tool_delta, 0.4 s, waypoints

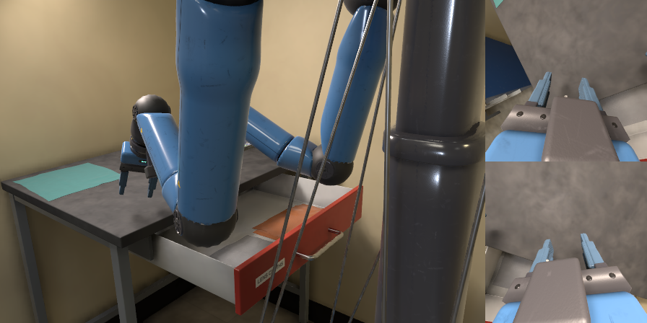R -153 348 1070, -37 89 26, 9 -25 97, 56. L -267 347 934, -32 89 32, 94 24 25, 56. Base. Camera 1210, -1 29 96, 100 3 0

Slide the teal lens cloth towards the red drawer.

R614547573492515539500 L577400571507516464500 B500500500
